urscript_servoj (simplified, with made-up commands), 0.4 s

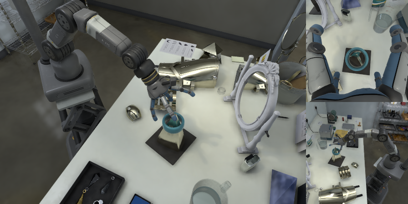R joints 60 35 73 1 29 135, 326 -525 248, 35 -58 -74, -86 11 -50, 126, tips 0 -85 116, 84 0 116, 0 76 120, -76 0 120. Torso joints 296. Camera 66 -910 865, 26 56 -78, 90 -43 -1
servoj([1.0476, 0.6130, 1.2814, 0.0216, 0.5028, 2.3630])
rq_move(0)
set_thumb([0.000, -0.085, 0.116])
set_index([0.084, 0.000, 0.116])
set_middle([0.000, 0.076, 0.120])
set_ring([-0.076, 0.000, 0.120])
set_torso([0.296])

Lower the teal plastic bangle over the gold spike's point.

servoj([1.0436, 0.3814, 1.5533, -0.0030, 0.4654, 2.3778])
set_thumb([0.000, -0.085, 0.115])
set_index([0.085, 0.000, 0.116])
set_middle([0.000, 0.084, 0.116])
set_ring([-0.085, 0.000, 0.116])
